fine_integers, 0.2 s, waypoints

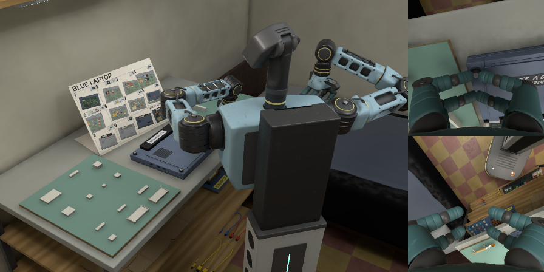R 300 -285 1036, 0 0 -100, -25 97 0, 34, tips 19 -25 110, 19 25 109, -19 25 109, -19 -25 110. L 531 18 848, 17 12 -98, -59 81 0, 5, tips 19 11 109, 19 -11 109, -19 -5 108, -19 6 108. Base. Camera -900 434 1740, 82 -19 -53, -23 -97 0
30034,-28513,103604,-3969,31137,-65,3429,1855,-2550,10988,1857,2499,10922,-1857,2500,10922,-1857,-2542,10969,53093,1775,84814,-9075,27993,933,550,1854,1054,10869,1857,-1116,10854,-1857,-496,10774,-1857,637,10765,0,0,0

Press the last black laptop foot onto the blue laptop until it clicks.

30089,-28543,103592,-3969,31140,-81,3426,1856,-2534,10981,1857,2579,10934,-1857,2579,10934,-1857,-2533,10959,52993,1784,85234,-9061,27992,960,0,1854,948,10759,1857,-924,10744,-1857,-396,10674,-1857,537,10665,-10,2,0
